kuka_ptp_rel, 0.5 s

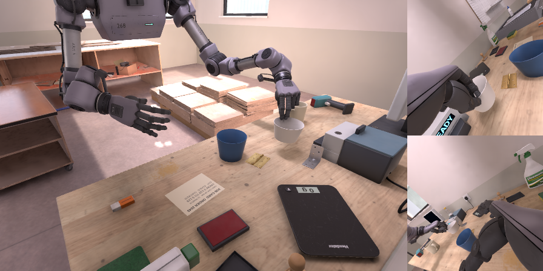R joints 2 13 116 67 -61 34, 500 -122 1111, 0 95 -31, 100 0 -1, 96, tips 15 -34 109, 28 127 110, 5 128 111, -18 127 108, -44 120 88. L joints 29 18 79 52 -65 -45, 652 304 1024, 27 -15 -95, -74 60 -31, 0, tips 15 -42 124, 21 -57 125, 5 -53 125, -12 -43 56, -28 -40 51. Torso joints 593. Base. Camera 1105 -373 1370, -72 50 -49, 58 82 -2

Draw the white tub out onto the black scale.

R: PTP_REL {A1 -0.51, A2 -0.07, A3 0.38, A4 -0.09, A5 0.05, A6 0.05}
L: PTP_REL {A1 -0.55, A2 0.22, A3 0.59, A4 0.11, A5 -0.07, A6 0.22}
SET_base({forward 120.1, left -57.7, turn_left -2.96})
